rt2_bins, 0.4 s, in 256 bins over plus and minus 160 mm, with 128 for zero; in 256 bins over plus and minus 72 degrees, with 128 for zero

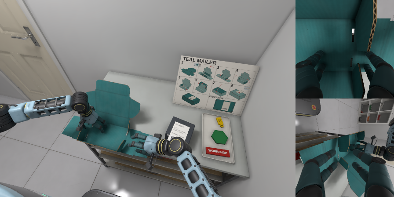R 385 -190 901, 10 82 -57, -1 57 82, 38, tips 18 -28 131, 19 27 131, -19 27 131, -19 -27 131. L 460 81 815, 0 0 -100, 3 100 0, 99, tips 19 57 131, 19 -58 131, -19 -58 131, -19 57 131. Base. Camera 148 -316 1548, 61 17 -78, 25 -97 -1

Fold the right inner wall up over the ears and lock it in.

0 114 60 82 162 125 109 166 128 125 129 128 134 129 128 134 129 128 122 129 128 128 128 128 128 128 35 128 128 128 128 128 128 128 128 128 128 128 128 128 128 128
